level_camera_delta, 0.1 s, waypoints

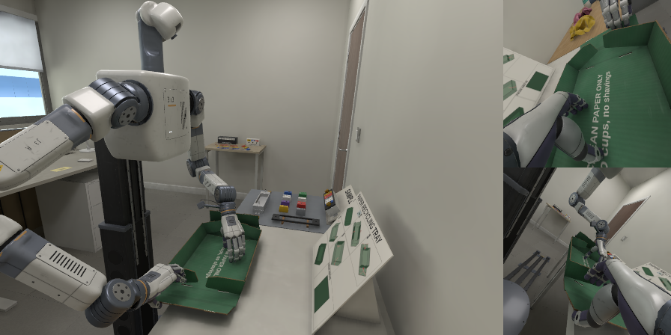R -228 540 624, 17 88 45, 32 -48 82, 63, tips 16 7 124, 21 84 126, 4 84 125, -12 85 122, -26 83 111. L -72 572 872, 0 100 0, -36 0 93, 84, tips 15 1 124, 21 -96 125, 4 -99 124, -13 -97 122, -28 -96 107. Base. Camera 588, 1 26 97, 100 -3 0

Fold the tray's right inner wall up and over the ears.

R540460510504504498495t499505500i500500500m500500500r500500500l499503499 L497514506500501501499t500500500i500501500m500503501r500501500l500499499 B500500500
